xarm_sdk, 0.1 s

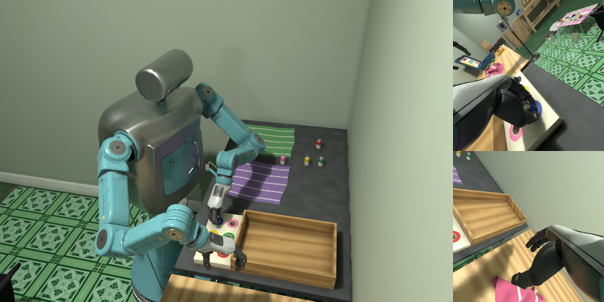R 576 -323 210, 0 0 -100, 79 61 0, 65, tips 15 7 125, 21 87 125, 4 87 125. L 354 -58 48, 0 -1 -100, -25 97 -1, 17, tips 15 -31 124, 22 -63 125, 4 -64 126. Base. Camera 982 -846 1072, -48 66 -58, 83 56 -4
right.set_servo_cartesian([576.2, -323.1, 210.2, 179.9, 0.1, 127.8])
right.set_gripper_position(573)
right.move_thumb(15.2, 7.1, 124.5)
right.move_index(21.1, 86.7, 125.4)
right.move_middle(4.2, 87.0, 125.3)
left.set_servo_cartesian([353.5, -57.9, 47.6, -179.6, 0.1, -165.6])
left.set_gripper_position(154)
left.move_thumb(14.6, -31.0, 124.3)
left.move_index(21.6, -62.6, 125.4)
left.move_middle(4.0, -64.2, 125.8)
base.move(0.0, 0.0, 0.0)

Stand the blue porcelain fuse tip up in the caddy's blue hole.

right.set_servo_cartesian([576.0, -322.9, 210.1, 179.9, 0.1, 127.8])
right.set_gripper_position(576)
right.move_thumb(14.9, 6.9, 124.5)
right.move_index(21.1, 87.4, 125.3)
right.move_middle(4.1, 87.5, 125.3)
left.set_servo_cartesian([353.8, -56.8, 61.8, -179.6, 0.1, -165.4])
left.set_gripper_position(194)
left.move_thumb(14.6, -28.6, 124.3)
left.move_index(21.6, -65.6, 125.4)
left.move_middle(4.0, -67.2, 125.8)
